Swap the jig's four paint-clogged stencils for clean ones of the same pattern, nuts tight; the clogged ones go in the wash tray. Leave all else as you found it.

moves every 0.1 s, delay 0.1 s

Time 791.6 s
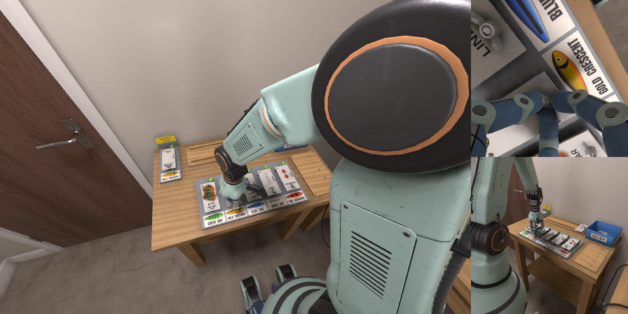C549 R498646324499600500421499439006t500487646i510506646m491504646e532516282 E484550

R501500499500528500500m516495491
R501500499500528500500m516496491
R501500499500527500500
R500500499500527500500
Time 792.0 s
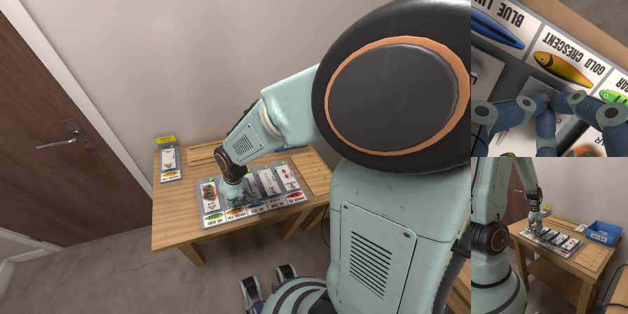C549 R498646325500600500403500477004t500489645i509505646m492501644e532516282 E484550

R500500499500528500500
R500500499500528500500
R500500499500528500500
R500501499500528499500t500508496i488493493m511497494
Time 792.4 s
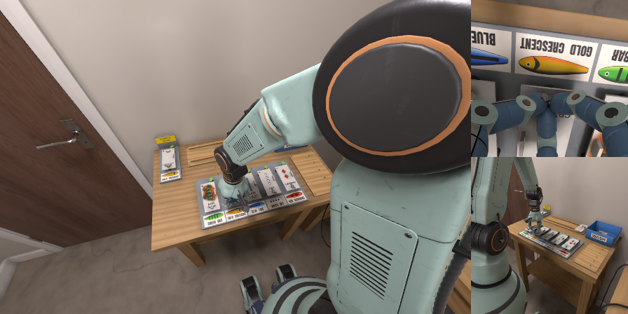C549 R498646325499600500402499517003t500488645i508505645m493501644e532515282 E484550

R500501498500527499500t500504498i493496497m505500498
R500501498500521500500t500502499i495498498m502501499
R500501498500514500500
R499500499500497500500
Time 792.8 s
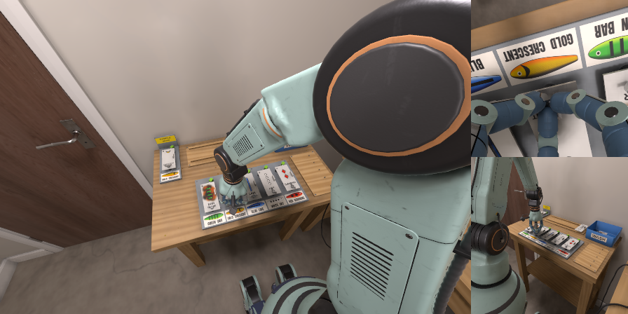C549 R498646325500600501415499552004t500487646i510504645m494502644e532515282 E484550

R499500499
hold
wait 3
R499499499t500500499i499500499m498503501
Rt500494500i505504500m491507502
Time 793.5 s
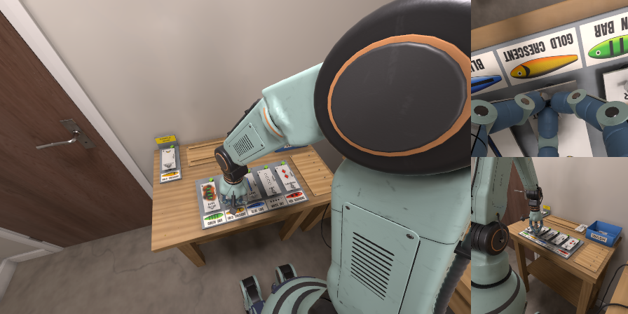C549 R499646325500600501414499550004t500487646i510505645m494502643e532515282 E484550

R499498499t500491500i510506501m487509503
R499491499t500491501i510507502m487509503
R496485499500496500500t500493501m492505502
R482484497500484500500t500497500i503502500
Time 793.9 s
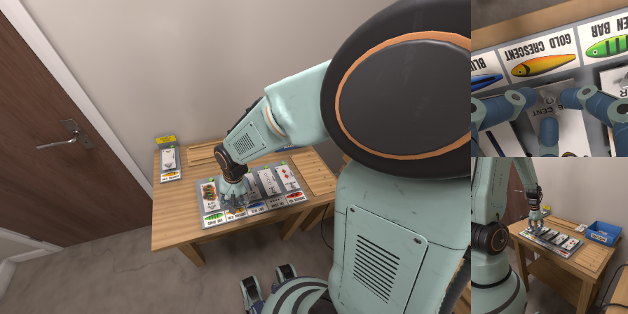C549 R498643325500600501413499550027t500478646i518510647m482510646e533515281 E484550

R467486495500470499500t500499500m500501500
R456492493500462499500t500501500
R454498492499459500500
R459502493499458500500
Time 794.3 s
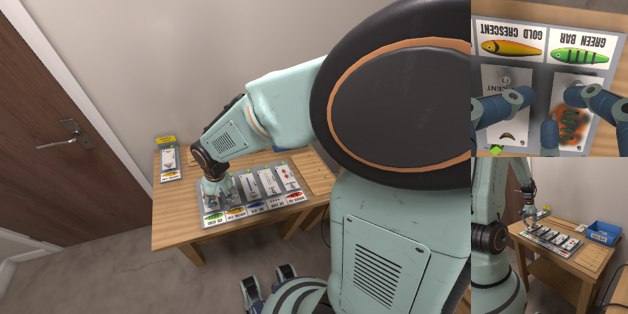C549 R484638322501600501400501506030t500477647i520511646m480512647e530515279 E484550

R468504494500463500500
R480506496500477501500
R491508498500491501500
R497505500
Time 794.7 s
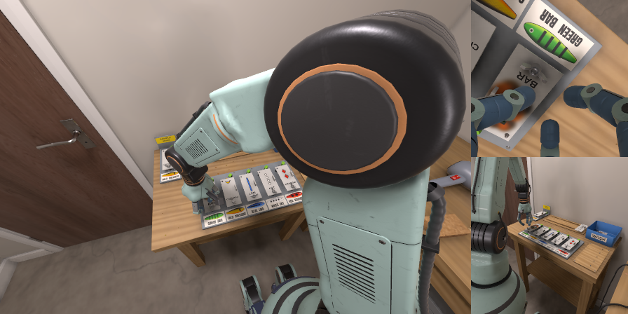C549 R472640320501600500407501462030t500477647i520511646m480512647e522518282 E484550

R499502500
R500500500500500500500
hold
R500501500
R500506500
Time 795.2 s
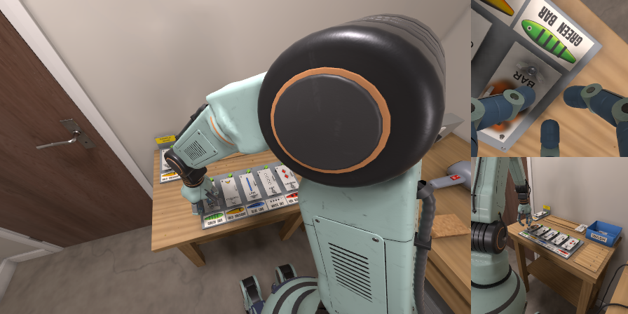C549 R471641320500600500408501461030t500477647i520511646m480512647e521519282 E484550

R501510500
R501510500
R500507499
R497503494
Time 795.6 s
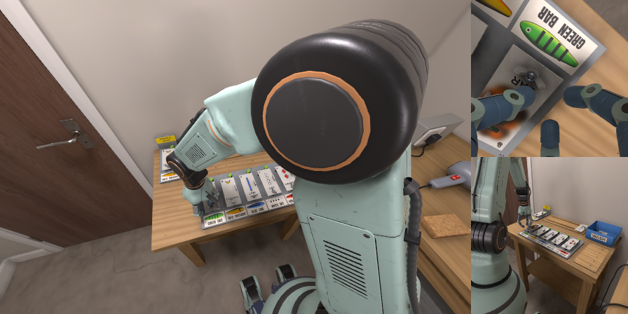C549 R471645320500600500408501462030t500477647i520511646m480512647e520520283 E484550

R495501489
R498500487
R503500486
R508500488
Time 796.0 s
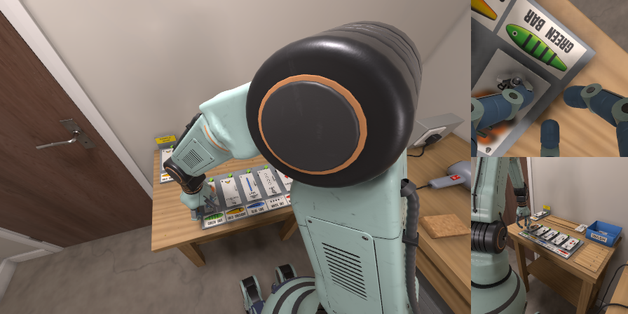C549 R470645316500600501408501461031t500476647i520511646m480512647e519520282 E484550

R513500491t500501500
R515500498
R515500504t500497501
R512501509
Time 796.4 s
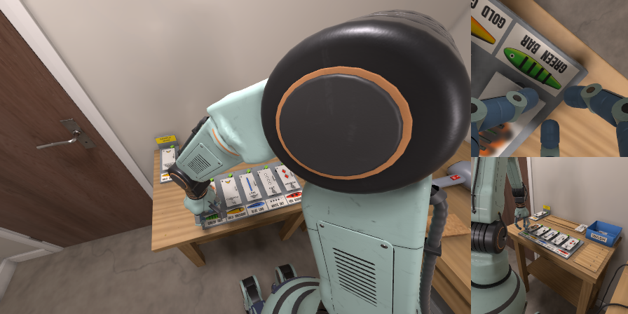C549 R474645313500600501408501461027t500481646i520511646m480512647e522518281 E484550

R507501513t500495501
R501500515t500494501
R495500514t500495501
R490500511t500496501
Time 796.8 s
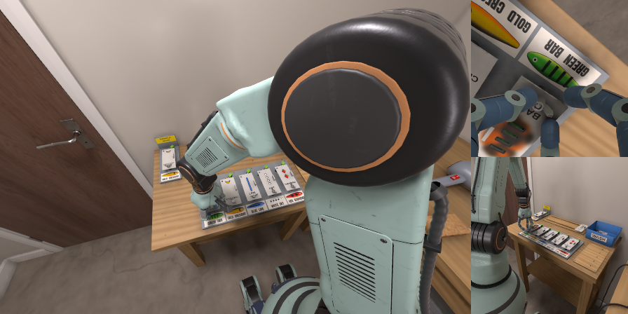C549 R478645318500600500408500462029t500478646i520511646m480512647e523518282 E484550

R487500507
R485500501t500501500
R486500495
R490500490t500504499
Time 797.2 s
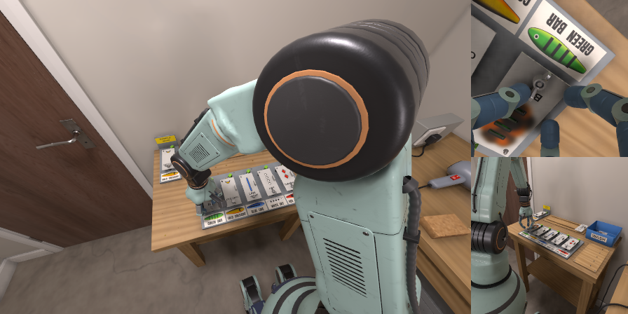C549 R473645320501600500408501462033t500472648i520511646m480512647e520520284 E484550

R494500487t500506499
R500500486t500507499
R506500484t500507499
R511500488t500505499
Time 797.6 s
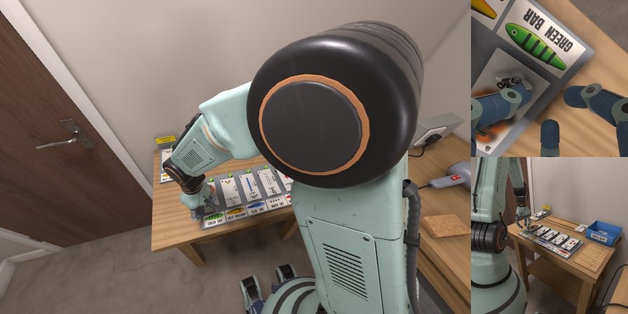C549 R470645316500600501408501461031t500475647i520511646m480512647e519519282 E484550

R515500493t500502499
R516500500
R514500506t500497501
R510500511t500495501
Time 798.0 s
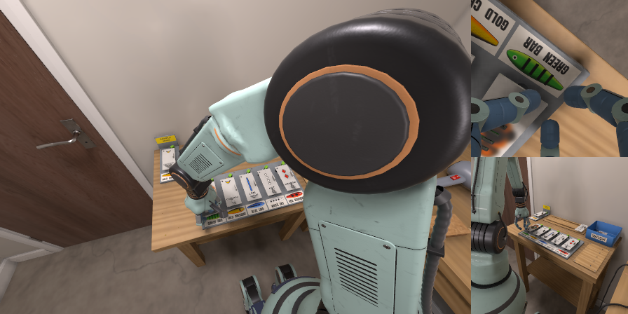C549 R475645313500600501408501461026t500483645i520511646m480512647e522517280 E484550

R505501514t500493502
R498501514t500493502
R493500513t500493502
R488500510
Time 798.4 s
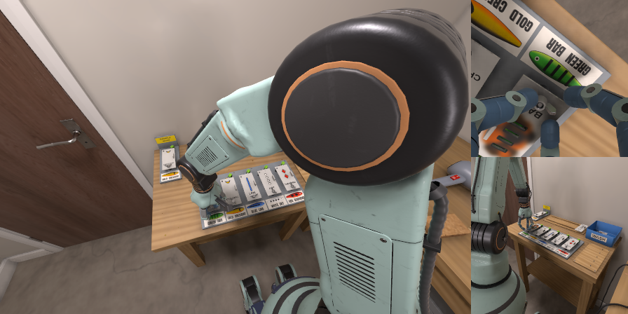C549 R477645318500600500408500462029t500479646i520511646m480512647e523518282 E484550

R485500505
R485500498
R488500493t500503500
R492500489t500505499
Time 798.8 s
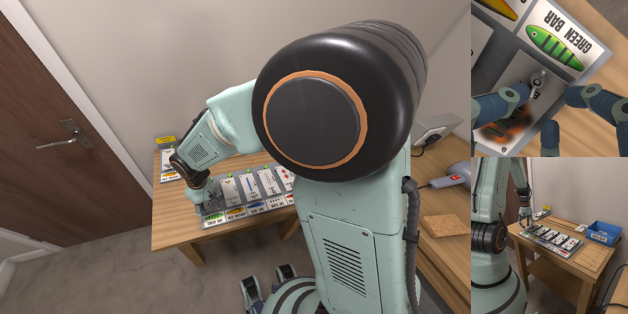C549 R472645320501600500408501462033t500472648i520511646m480512647e520520284 E484550

R496500486t500506499
R503500485t500507498
R509500485t500506498
R513500490t500505498
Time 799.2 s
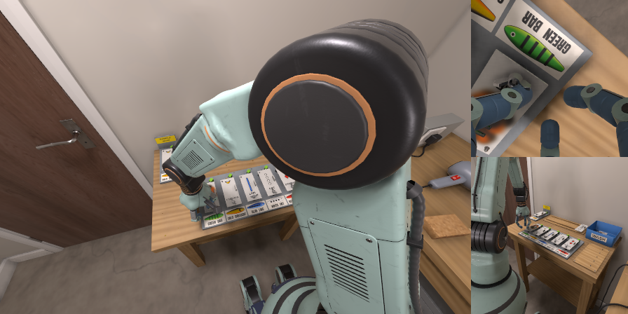C549 R470645315500600501408501461031t500475647i520511646m480512647e520519281 E484550

R515500496
R515501503t500498501
R512501508t500496502
R507500512t500494503
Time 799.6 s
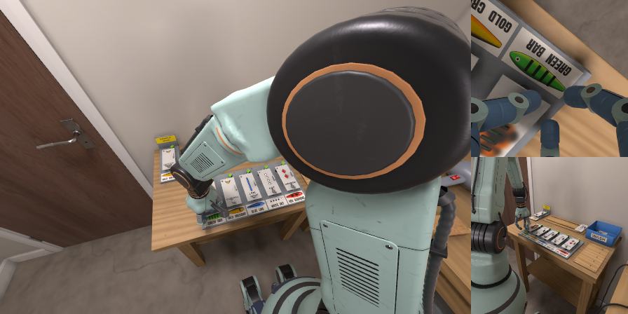C549 R476645314500600501408501461026t500483644i520511646m480512647e523517280 E484550

R502500514t500493503
R496500514t500493503
R491500513t500493502
R487500508
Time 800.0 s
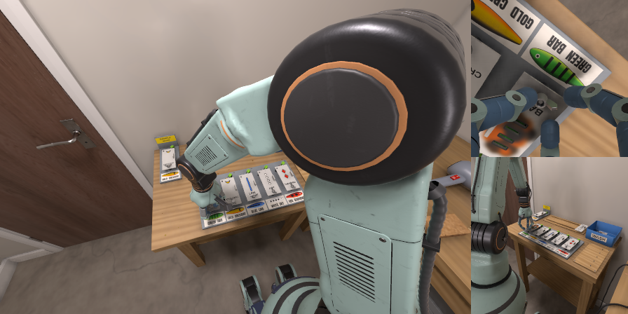C549 R477645319501600500408501462029t500478647i520511646m480512647e523518282 E484550

R485500503
R487500496t500502499
R489500491t500504499
R493500487t500506498
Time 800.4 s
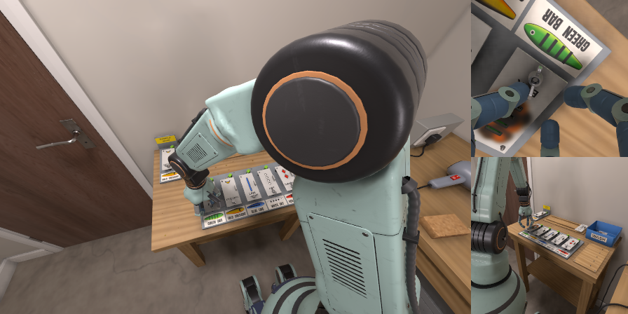C549 R472645320501600500408501462034t500471648i520511646m480512647e520520283 E484550

R499500485t500507498
R506500484t500507497
R511500487t500506498
R514500493
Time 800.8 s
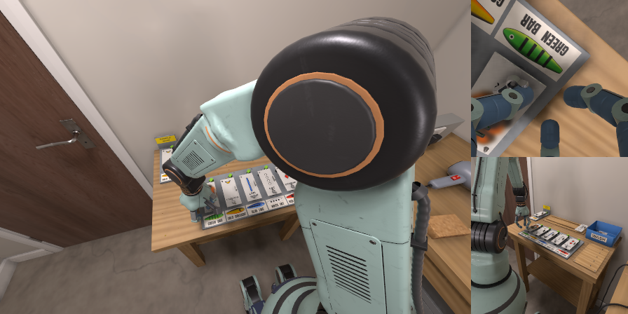C549 R471645314500600501408501461029t500477646i520511646m480512647e520519281 E484550

R515500500
R514501506t500497501
R511501510t500495502
R505500513t500493503
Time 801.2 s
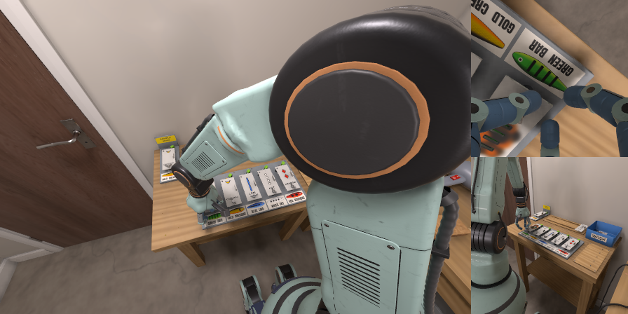C549 R476644314500600500408500461025t500484644i520511646m480512647e523517280 E484550

R500500515t500492503
R494500513t500492503
R489500511
R485500505
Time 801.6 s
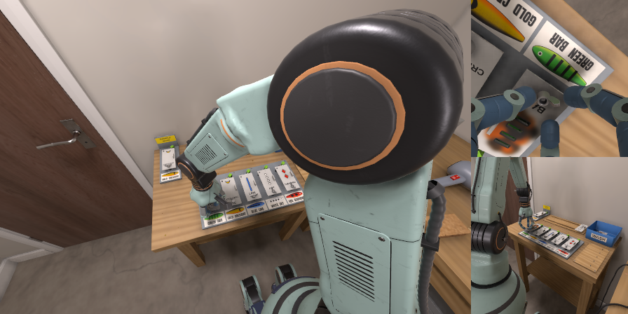C549 R477644319501600500408501462030t500476647i520511646m480512647e523518283 E484550

R485500499
R487500494t500503499
R492501492t500505498
R504501500t500506498
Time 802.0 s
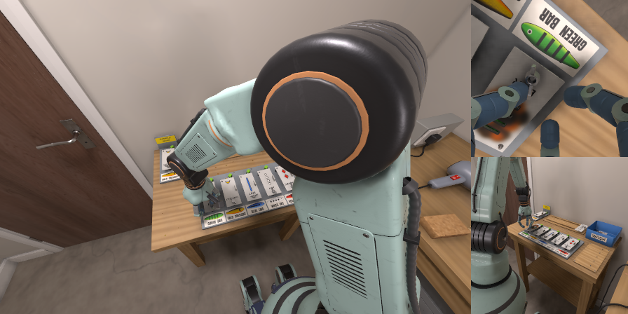C549 R471644319501600500408501462034t500471649i520511646m480512647e520520283 E484550

R516501508t500507498
R522502504t500505498
R520503496t500502500
R512502494t500500501
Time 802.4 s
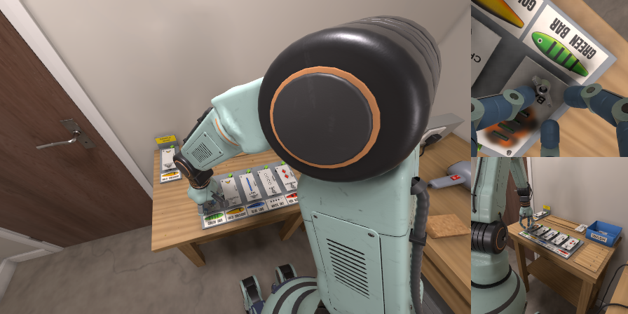C549 R476645320500600500408500462029t500477646i520511646m480512647e522519283 E484550

R504501497t500499501
Rt500499500
hold
Rt500506500i496498501m504497500
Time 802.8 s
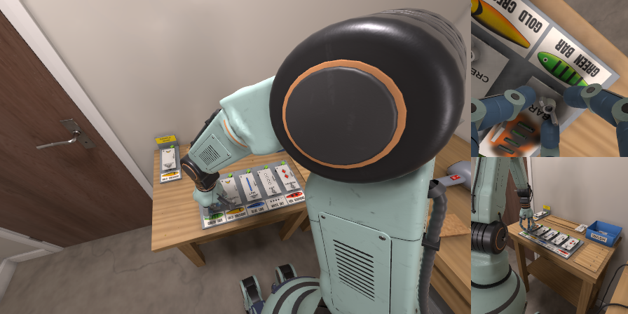C549 R479646319500600500408500462029t500477647i520511646m480512647e523518282 E484550

R500500500500499500500t500505500i496498500
R499501501500498500500t500505500i496498500m504497500
R499501501500497500500t500506500i495497500m505497500
R500500500500497500500m505497500
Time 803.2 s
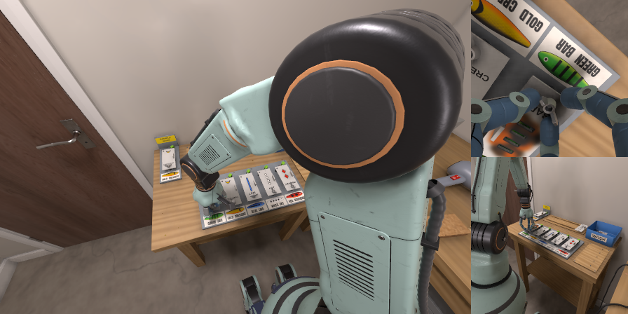C549 R479646319500600500408501460021t500482647i517510647m483510647e523518283 E484550

R501500500500497500500t500505500i496497500m505497500
R501500500500496500500t500501499i495497499m500500499
R500500499500494500500i495497500
R500500499500489500500i498499500m500501499
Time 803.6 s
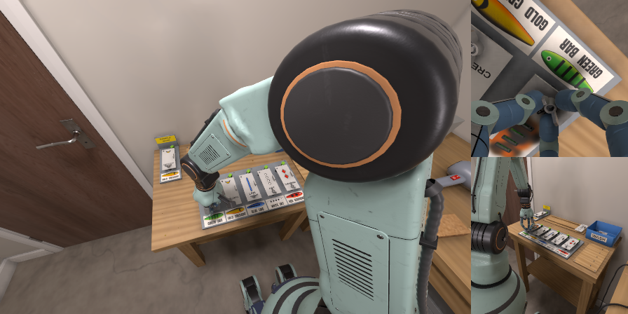C549 R479646319500600500410500455013t500487647i512507647m486508648e523518283 E484550

R500500500500472500500t500506498i496498497m510496496
R500500500500454500500t500510496i491495494m515493494
R500500500500446500500t500507497i493496495m513495495
R500499499500447500500t500506497i492495495
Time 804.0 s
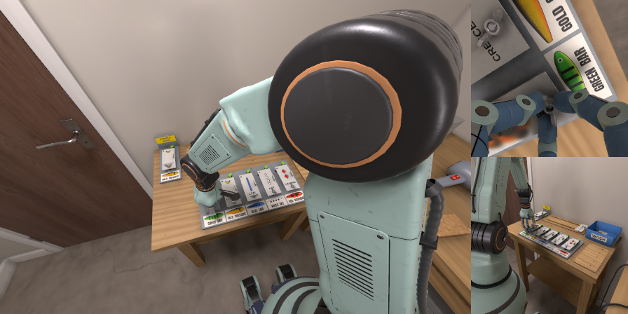C549 R479646319500600500435500424010t500488646i511506646m486506647e523518283 E484550

R500499499500461500500t500507497i490493494
R500500499500476500500t500508496i488492493m510499496
R500499500500489500500t500509495i487492492m511499495
R500498499t500510495i487492492m512499495
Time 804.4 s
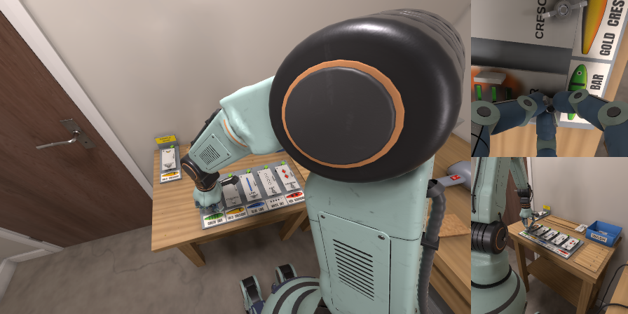C549 R479646319500600500489500401007t500489646i511506646m489503645e523518283 E484550

R500496499500500500500
R500495500t500506498i491493495m507501498
R500493500i492494496m508500497
R500492500i491493495
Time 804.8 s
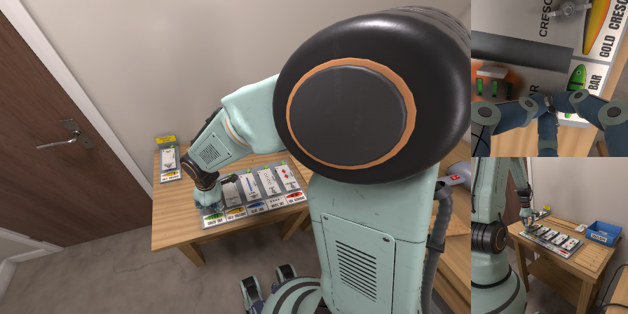C549 R479644319500600500492500400006t500491645i511506646m489504646e524518282 E484550

R500492500t501505497i489492493
R500494500
R500497500
hold
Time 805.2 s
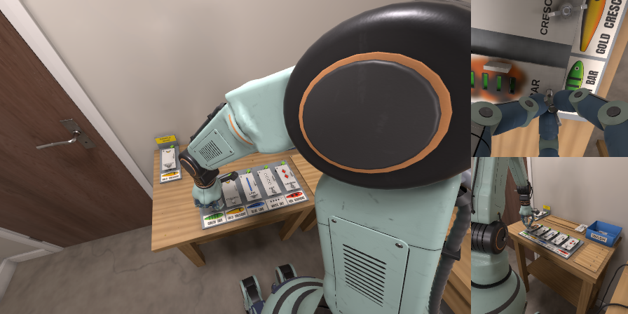C549 R479641319500600500492500400006t500491645i512506646m490505646e526516280 E484550

hold
R496494500
R491489500500501500500t501505497i488493493m507499497
R478491498500506500500
